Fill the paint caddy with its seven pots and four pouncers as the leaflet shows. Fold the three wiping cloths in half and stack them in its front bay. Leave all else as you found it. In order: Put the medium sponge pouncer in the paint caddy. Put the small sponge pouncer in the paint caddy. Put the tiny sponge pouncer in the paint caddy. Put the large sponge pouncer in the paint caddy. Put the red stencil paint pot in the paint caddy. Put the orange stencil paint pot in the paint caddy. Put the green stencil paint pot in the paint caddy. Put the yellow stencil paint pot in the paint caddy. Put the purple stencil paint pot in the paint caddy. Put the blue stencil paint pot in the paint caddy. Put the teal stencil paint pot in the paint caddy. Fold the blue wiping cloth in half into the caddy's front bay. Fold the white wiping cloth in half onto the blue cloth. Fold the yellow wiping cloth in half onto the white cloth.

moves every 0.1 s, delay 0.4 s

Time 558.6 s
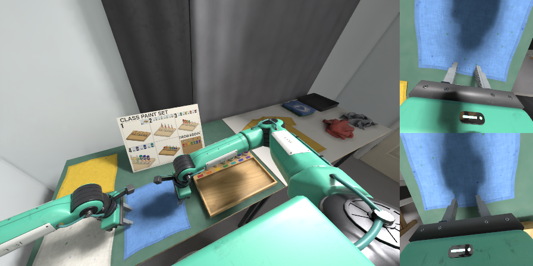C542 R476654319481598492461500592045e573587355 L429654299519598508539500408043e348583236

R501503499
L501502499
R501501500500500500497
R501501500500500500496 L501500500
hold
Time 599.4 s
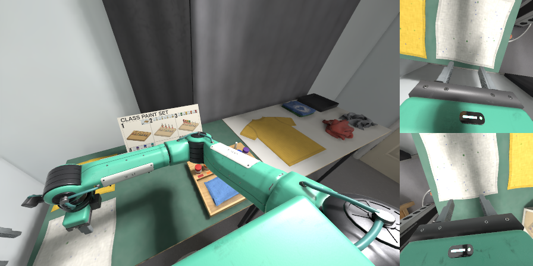C542 R409629290481598492461500592062e501589337 L362628270519598508538501408061e350557174

hold
hold
R501500499 L501500499
R501501499 L501501499
R502504499 L501503499
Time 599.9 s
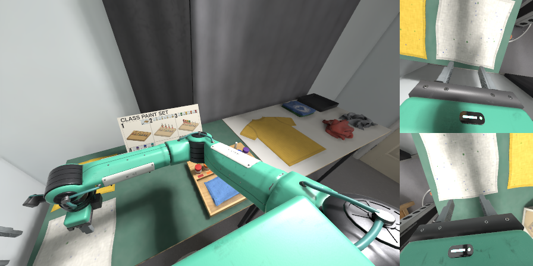C542 R409629290481598492461500592062e502589338 L362628271519598508538501408061e350557175

R502507500 L502506500
R502510500 L502510500
R502512500 L502513500500500500500
R502515500 L502516499
R502518500 L503519499
R502520499 L502520499500500500500
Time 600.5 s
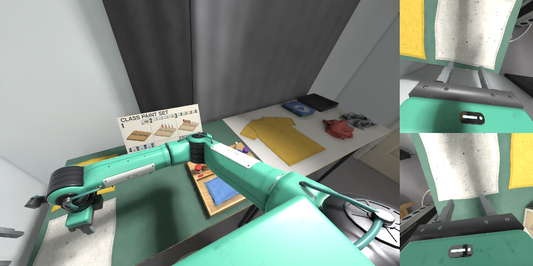C542 R410631290481598492461500592062e502590338 L362630270519598508538501408061e349557175

R502520499 L502521499
R502520500 L502520499
R503521500 L503521499
R503521499 L503521500500500500500
R502521500 L502521499
